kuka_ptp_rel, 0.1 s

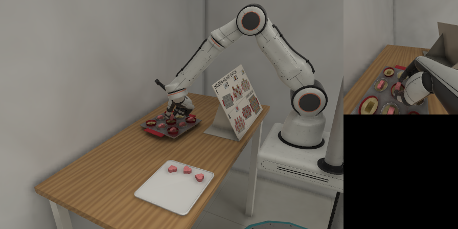R joints -12 33 107 -82 60 155, 693 -45 945, 51 -8 -86, -16 -99 0, 15, tips 23 42 176, 22 94 178, 9 62 97, -14 59 86, -31 57 78. Torso joints 581. Base. Camera -13 1084 1558, 48 -77 -42, -86 -51 -4

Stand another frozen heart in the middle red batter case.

GRIP(0.5)
